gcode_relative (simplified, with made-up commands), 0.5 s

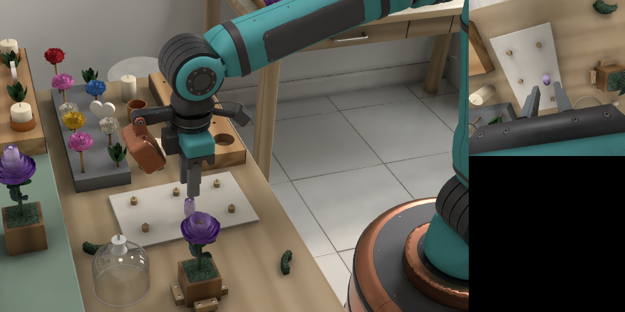R 716 205 93, 0 0 -100, -27 96 0, 29. Camera 765 1137 835, -11 -80 -59, -99 10 5

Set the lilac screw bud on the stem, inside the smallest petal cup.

G91 G1 X0.2 Y0.0 Z-29.4
